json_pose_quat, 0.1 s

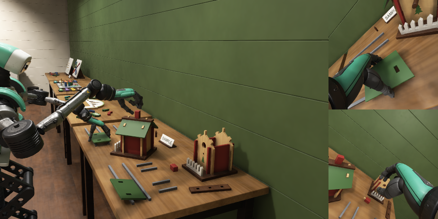R 596 -284 295, 54 7 -84, 83 11 55, 25, tips 15 27 125, 24 67 126, 7 67 125, -10 40 66, -21 39 59. L 531 168 23, 4 0 -100, -100 0 -4, 96, tips 15 11 123, 21 -106 124, 4 -103 125, -13 -104 122, -28 -99 105. Base. Camera 187 -1433 576, 42 88 -23, 90 -43 2
{"right": {"position": [0.596, -0.284, 0.295], "rotation": [0.189, 0.632, 0.720, 0.215], "gripper": 0.025, "thumb": [0.015, 0.027, 0.125], "index": [0.024, 0.067, 0.126], "middle": [0.007, 0.067, 0.125], "ring": [-0.010, 0.040, 0.066], "little": [-0.021, 0.039, 0.059]}, "left": {"position": [0.531, 0.168, 0.023], "rotation": [0.015, -0.707, 0.707, -0.015], "gripper": 0.096, "thumb": [0.015, 0.011, 0.123], "index": [0.021, -0.106, 0.124], "middle": [0.004, -0.103, 0.125], "ring": [-0.013, -0.104, 0.122], "little": [-0.028, -0.099, 0.105]}, "base": [0.000, 0.000, 0.000]}

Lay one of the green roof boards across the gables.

{"right": {"ring": [-0.010, 0.040, 0.065]}, "left": {"position": [0.531, 0.169, 0.045], "gripper": 0.086, "thumb": [0.014, 0.000, 0.126], "index": [0.021, -0.101, 0.125], "middle": [0.004, -0.100, 0.125], "ring": [-0.012, -0.101, 0.122]}}
